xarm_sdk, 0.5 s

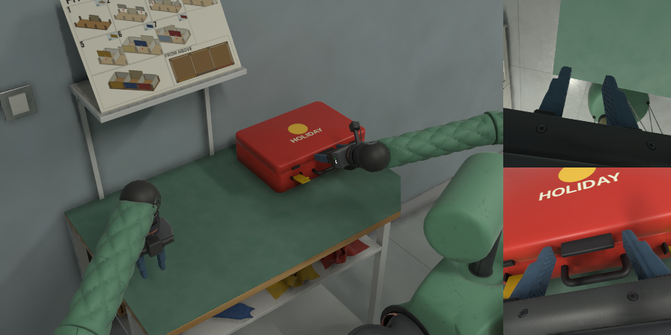R 796 -254 898, 90 0 -43, 1 -100 0, 78. L 616 433 942, 0 0 -100, 1 -100 0, 37. Camera -407 791 1978, 69 -43 -58, -55 -83 -3
right.set_servo_cartesian([795.7, -254.4, 898.2, 179.9, -64.7, 0.4])
right.set_gripper_position(602)
left.set_servo_cartesian([616.0, 433.4, 941.7, 179.9, 0.1, 0.6])
left.set_gripper_position(286)

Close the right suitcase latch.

right.set_servo_cartesian([790.6, -254.0, 900.0, 179.8, -64.7, 0.5])
left.set_servo_cartesian([616.0, 433.3, 941.5, 179.9, 0.1, 0.6])
